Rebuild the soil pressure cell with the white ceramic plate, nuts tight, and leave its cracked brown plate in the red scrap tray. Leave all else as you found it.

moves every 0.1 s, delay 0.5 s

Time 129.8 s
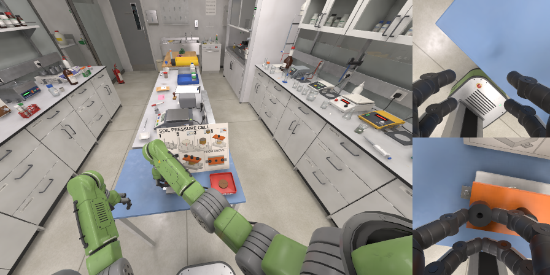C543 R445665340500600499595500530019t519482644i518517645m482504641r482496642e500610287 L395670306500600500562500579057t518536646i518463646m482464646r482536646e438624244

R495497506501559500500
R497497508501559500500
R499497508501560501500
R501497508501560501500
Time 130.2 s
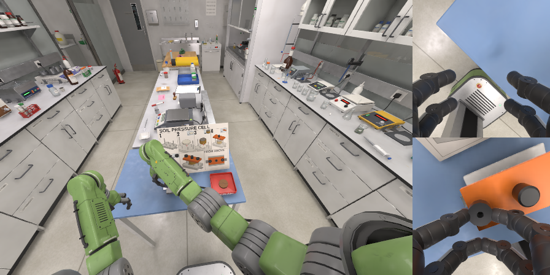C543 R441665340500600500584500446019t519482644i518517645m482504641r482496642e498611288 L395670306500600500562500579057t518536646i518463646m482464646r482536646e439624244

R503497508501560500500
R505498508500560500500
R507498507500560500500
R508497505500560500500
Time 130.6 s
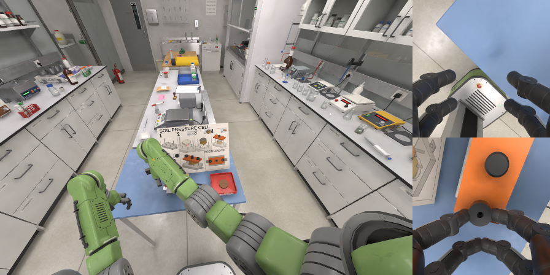C543 R439665343500600500524500403019t519482644i518517645m482504641r482496642e496610290 L395670305500600500562500579057t518536646i518463646m482464646r482536646e439624244

R509498503500560500500
R510498501500559500500
R510497499500556500500t500533481i500452465m500462469r500539468
R507497498500538499500t500512495i500480492m500485492r500516492
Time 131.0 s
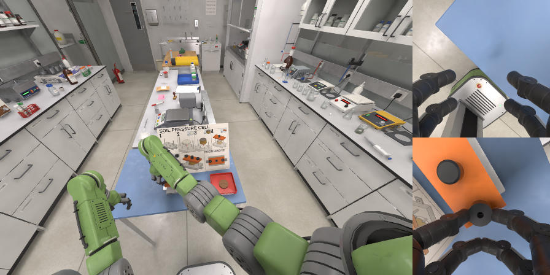C543 R440665347500600500440500420019t519482644i518517645m482504641r482496642e495609293 L395670305500600500562500579057t518536646i518463646m482464646r482536646e439624243

R503497497500513499500t500499500i500500501m500499500r500501500
R498497496500480500500t500499500i500501500m500501500r500499500
R495497496500455500500t500499499i500501499m500501499r500499499
R494497496500444500500t500499499i500501499r500499499
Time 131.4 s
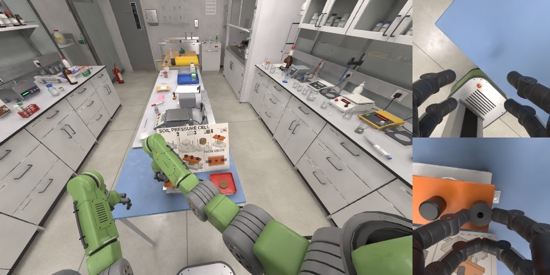C543 R443665349500600500400500493019t519482644i518517645m482504641r482496642e497611293 L395670305500600500562500579057t518536646i518463646m482464646r482536646e439624243

R494498495500441500500
R495500493500441500500
R497499492500441500500
R499499491500441500500t500501500
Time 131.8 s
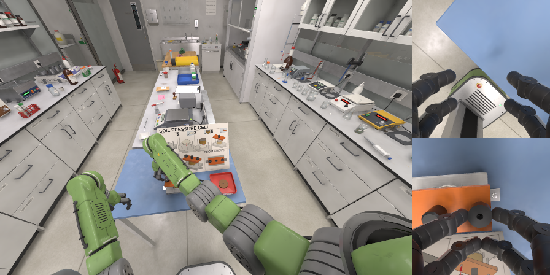C543 R442665349500600500407500462025t519479644i518520646m482507642r482493643e496610294 L395670305500600500562500579057t518536646i518463646m482464646r482536646e438624244

R500499490500441500500t500502500
R502499490500441500500t500503500
R504499490500441500500t500503500i500499500
R506500491500441500500
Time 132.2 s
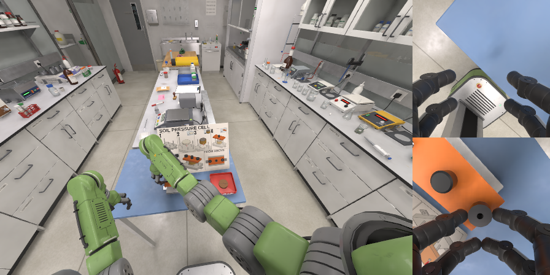C543 R439665346500600500461500408026t519478644i518520646m482507642r482492643e495609292 L395670305500600500562500579057t518536646i518463646m482464646r482536646e438624244

R507500492500441500500t500503500
R509499494500442500500
R510499495500441500500t500495502i500501501m500508505r500493504
R510500497500441500500t500514495i500475490m500485494r500516493
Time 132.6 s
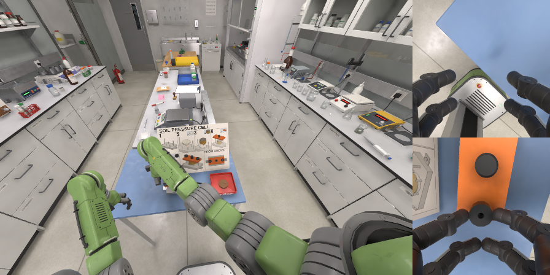C543 R440665342500600500546500411025t519480644i518521646m482507642r482492643e496610290 L395670306500600500562500579057t518536646i518463646m482464646r482536646e438624244

R509501499500445500500t500532483i500453470m500463473r500539472
R506500500500466500500t500543470i500444449m500452451r500549451
R503500500500488500500i500445450m500455454r500545454
Rt499540472i500446453m500455457r500544457
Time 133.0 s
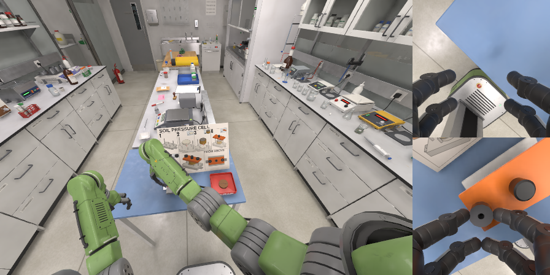C543 R443665340500600500600500491026t519479645i518521646m482510644r482490644e499611287 L395670305500600500562500579057t518536646i518463646m482464646r482536646e438624244

R501499499t499535479i500450463m500459466r500540466
R500499499500504500500t499530483i500455470m500464473r500535473
R497499499500524500500t500526488i500461477m500470480r500530480
R494499498500546500500t500520492i500468484m500477487r500523487
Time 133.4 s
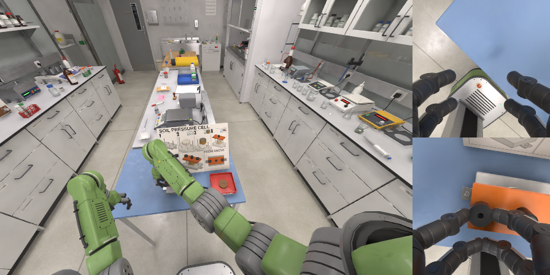C543 R445665340499600500595501532019t519483644i518517645m482505642r482496642e500610287 L395670306500600500562500579057t518536646i518463646m482464646r482536646e438624244

R492499500500556500500t500522490i500465482m500474484r500525484
R492500502500558500500t500528486i500460476m500468478r500531478
R493500504501559500500t500532483i500455471m500464473r500535473
R494500505501558500500t500534480i500452465m500461468r500539468
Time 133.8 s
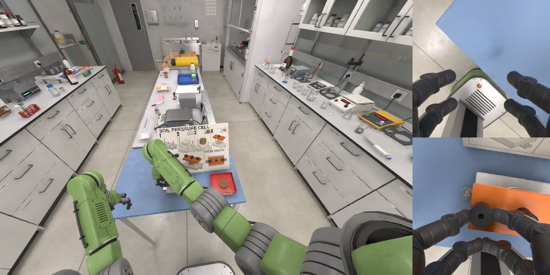C543 R444665340500600500599500517019t518482644i518518645m482505642r482496642e500611287 L395670306500600500562500579057t518536646i518463646m482464646r482536646e438624244

R496499507500558500500t500537477i500449460m500458463r500542463
R498499508500558501500t501539474i500446455m500456459r500544458
R500500508501559501500i500447456r500543459
R502499508501559500500t500537476i500447458m500457461r500543461
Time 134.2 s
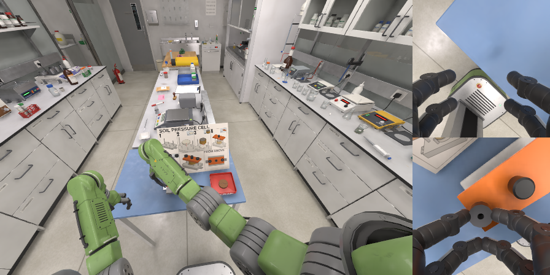C543 R440665341500600500577500436019t518482645i518518645m482505643r482496643e497611289 L395670306500600500562500579057t518536646i518463646m482464646r482536646e438624244

R505499507500558500500i500448458m500458462r500542461
R506500507500558501500
R508499505500559501500
R509499504500559500500i500448459r500542462
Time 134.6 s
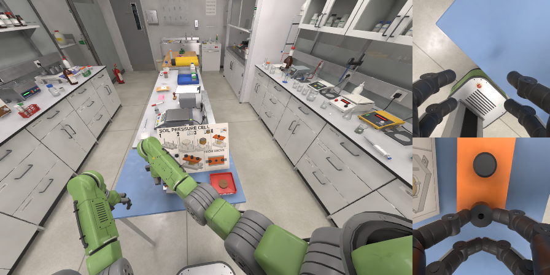C543 R439665345500600500500500400019t519483645i518518645m482505642r482496642e495609291 L395670306500600500562500579057t518536646i518463646m482464646r482536646e438624244

R509500502500558500500
R510499500501554500500t501529484i500457473m500466474r500534474
R507499499500536500500t500511496i500483494m500487493r500514493
R503499499500512500500t500499500i500500501m500500501r500500501
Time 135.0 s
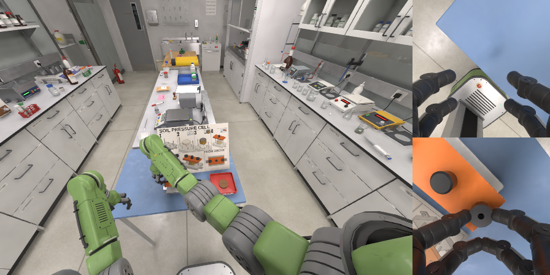C543 R441665348500600499423500436019t518483645i518518645m482505642r482496642e495609294 L395670305500600500562500579057t518536646i518463646m482464646r482536646e438624244

R498498498500480500500i500501500m500501500r500499500
R494498497500454500500t500499499i500501499m500501499r500499499
R492498496500443500500t500498500i500501499m500501499r500499499
R493499495500441500500t500497500i500502500m500501500r500498500
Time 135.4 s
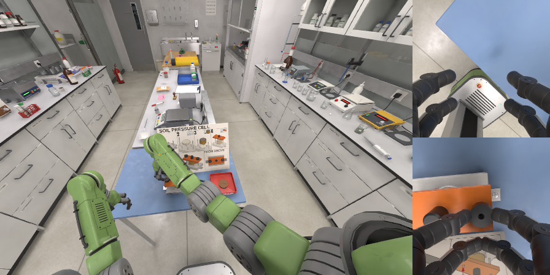C543 R444665349500600499400500506021t518482645i518519646m482506643r482495643e497612294 L395670305500600500562500579057t518536646i518463646m482464646r482536646e438624244

R495499493500441500500m500501500
R496499492501441500500i500499500r500499500
R498499490501441500500t500499501i500500501m500510502r500490502
R500499490500441500500t500500501i500501500m500512502r500488502
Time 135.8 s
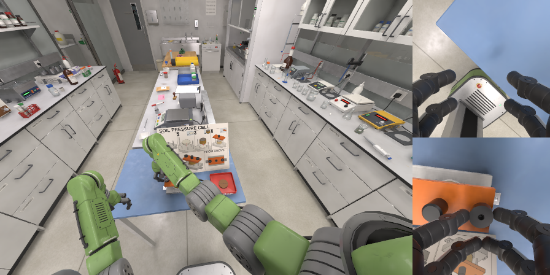C543 R441665348500600499418500443026t518479645i518521646m482508643r482493643e496610294 L395670305500600500562500579057t518536646i518463646m482464646r482536646e438624244

R502499490500441500500m500511502r500488502
R504499490500441500500t500500501i500501500m500507502r500493502
R506499491500441500500r500496501
R507499493500441500500m500502501
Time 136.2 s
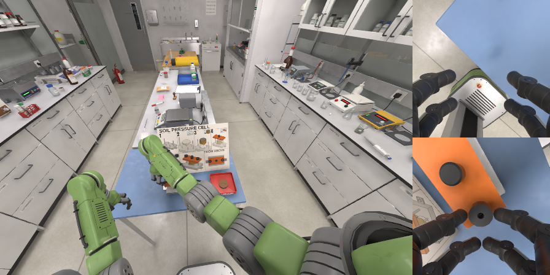C543 R439665345500600500482500402028t518477645i518521646m482510644r482490644e495609292 L395670305500600500562500579057t518536646i518463646m482464646r482536646e438624244

R509500494500441499500
R510500496500441499500t500503500i500498500m500498500r500502500
R510500498500441500500t500505500i500495500m500495500r500504500
R510501499499446500500t500505500r500504500
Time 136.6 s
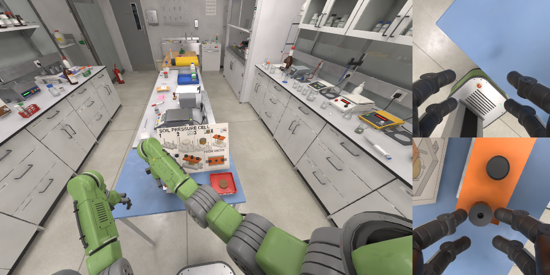C543 R440665341500600500573500431030t518477647i518523646m482522646r482478646e497611289 L395670306500600500562500579057t518536646i518463646m482464646r482536646e438624244

R507501499499466500500t500505500i500495500m500495500r500504500
R503500499500488500500t500500499i500501500m500496500r500504500
Rt500510496i500486495m500488495r500512496
R501500499500500500500t500528486i500462479m500465479r500535480
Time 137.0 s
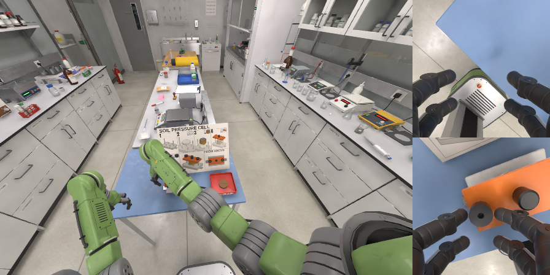C543 R444665340500600501599500512024t518480647i518520647m482519646r482480646e500611287 L395670306500600500562500579057t518536646i518463646m482464646r482536646e438624244

Rt500541473i500447458m500452459r500548460
R501499499500504500500t500542470i500445453m500459463r500541462
R497499499500525500500t500541472i500446456m500461467r500540466
R494498499500546500500t500539474i500447458m500463469r500539468
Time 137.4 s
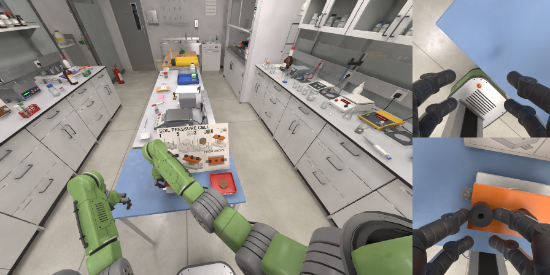C543 R445665340500600500595500532023t518481646i518520646m482513646r482486646e501611287 L395670306500600500562500579057t518536646i518463646m482464646r482536646e438624244

R493498500500556500500t500539475i500447459m500463470
R493499502501558500500r500538469
R494498503501559500500t501538475m500464470
R495498505501559501500t501538476i500448461m500464471r500538470
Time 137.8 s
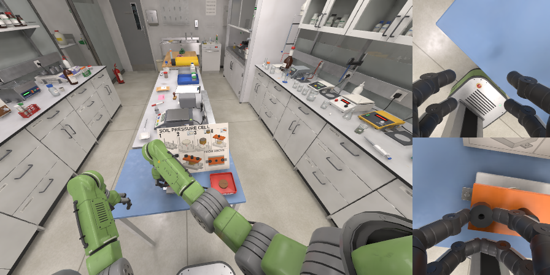C543 R444666340500600500600500507019t518484645i518518646m482503640r482494641e500611287 L395670306500600500562500579057t518536646i518463646m482464646r482536646e438624244

R497499506500559501500
R499498507500558501500
R501499507500558500500
R502499507501559500500t500537477i500449462m500465472r500537471
